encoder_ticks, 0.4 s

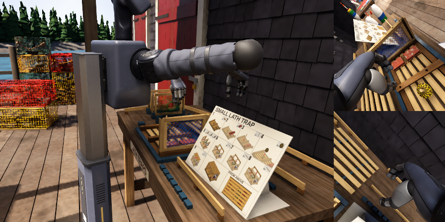R joints 113 67 -106 126 68 -71 64, 490 -251 311, -2 0 -100, 100 1 -2, 59, tips 15 10 124, 24 84 125, 6 84 125, -10 41 66, -22 39 59. L joints 58 39 -59 120 92 -79 -35, 375 54 227, 4 1 -100, 30 95 2, 32, tips 15 -23 124, 23 -70 125, 6 -71 125, -10 -41 66, -21 -39 59. Torso joints 818. Base. Camera -408 -1010 545, 54 80 -27, 83 -56 2
3334,2806,839,3484,2827,1244,2775,59,15,10,124,24,84,125,6,84,125,-10,41,66,-22,39,59,2707,2495,1378,3418,3093,1149,1648,32,15,-23,124,23,-70,125,6,-71,125,-10,-41,66,-21,-39,59,818,0,0,2048

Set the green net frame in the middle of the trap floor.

3334,2805,839,3484,2826,1244,2775,60,15,10,124,24,84,125,6,84,125,-10,41,66,-21,39,60,2688,2605,1435,3330,3177,1114,1461,32,15,-23,124,23,-70,125,6,-71,125,-10,-41,66,-21,-39,59,818,0,0,2048
